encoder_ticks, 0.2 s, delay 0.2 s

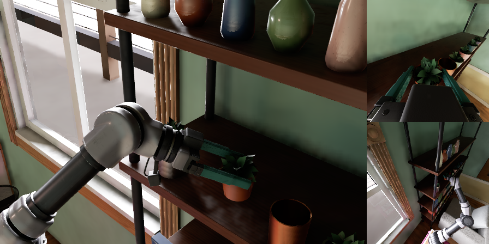R joints -55 -51 -54 74 -96 76 -2, 464 -694 1643, 64 -67 -39, -73 -69 0, 73. Camera -89 -1062 2135, 63 59 -50, 69 -73 0
1423,1467,1436,2887,954,2908,2021,73

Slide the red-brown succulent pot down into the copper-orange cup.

1293,1523,1323,2661,940,2932,1937,63
